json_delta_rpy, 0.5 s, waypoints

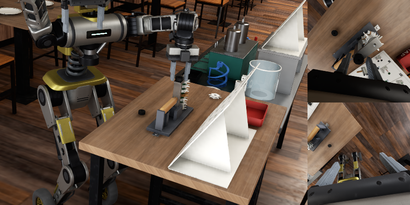R 445 -260 365, 0 0 -100, 0 -100 0, 110. L 533 99 168, 0 0 -100, 42 91 0, 42. Base. Camera 1618 -905 741, -70 58 -42, 60 80 10

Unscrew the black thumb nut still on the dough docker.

{"right": {"position": {"x": -0.2, "y": 0.0, "z": 0.2}}, "left": {"position": {"x": -0.2, "y": -0.1, "z": -0.1}, "grip": 0.12}, "base": {"forward": -0.2, "left": 0.0, "turn_left": 0.0}}
